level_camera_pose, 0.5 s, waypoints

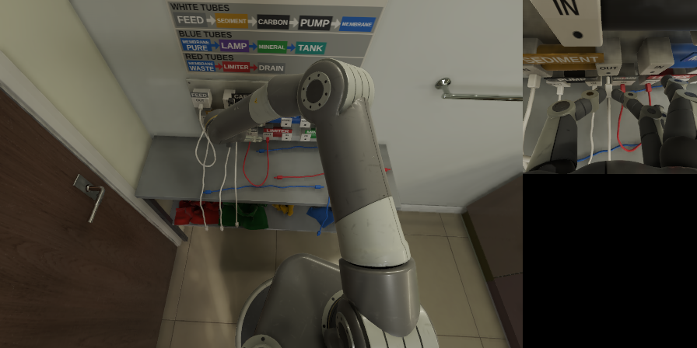R -96 788 666, 8 78 62, 99 -1 -13, 7, tips 0 -18 175, 30 94 176, 0 12 178, -30 95 176. Base. Head 22 60. Camera 1769, 0 86 50, 100 0 0
R476697417508578562599499487007t500500500i500500500m500500500r500500500 B500500500 E500500

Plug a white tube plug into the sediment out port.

R477697420509580559599500485000t500523489m500467482
